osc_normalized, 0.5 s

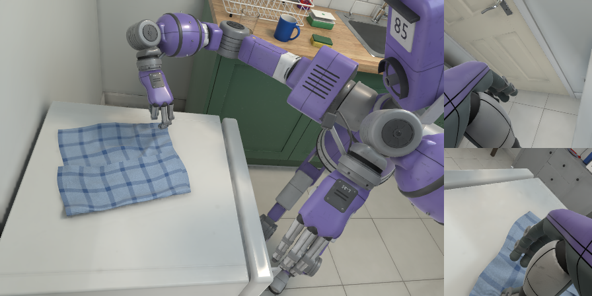R 379 -498 914, 1 2 -100, 36 93 3, 36, tips 15 21 124, 24 72 125, 6 73 125, -10 40 66. L 531 -34 1069, 0 0 -100, -100 0 0, 96, tips 15 12 123, 21 -106 124, 4 -106 125, -13 -107 122. Camera 872 -68 1510, -64 -29 -71, -59 77 23

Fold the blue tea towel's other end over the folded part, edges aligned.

[-0.050, -0.105, -0.025, 0.000, 0.000, 0.000, 0.23, 0.000, 0.000, 0.000, 0.000, 0.000, 0.000, 0.000, 0.000, 0.000, 0.000, 0.000, 0.000, 0.000, 0.000, 0.000, 0.000, 0.000, 0.000, -1.00, 0.000, 0.000, 0.000, 0.000, 0.000, 0.000, 0.000, 0.000, 0.000, 0.000, 0.000, 0.000]
